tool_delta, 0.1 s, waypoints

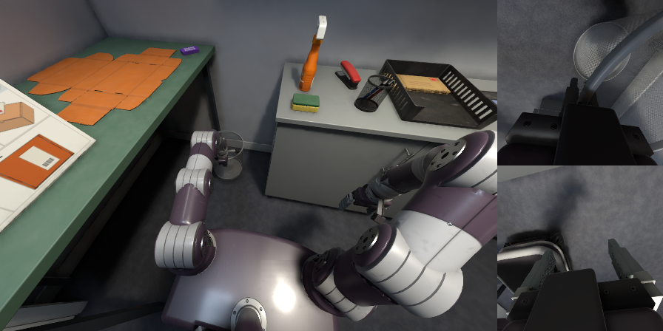R 415 621 236, 0 100 0, 98 0 -20, 94. L -150 855 623, 0 99 16, -3 -16 99, 11. Base. Head 12 54. Camera 1116, 0 81 58, 100 0 0

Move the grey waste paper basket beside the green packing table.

R500500499 L500509524496500500489 B501500500 E498499
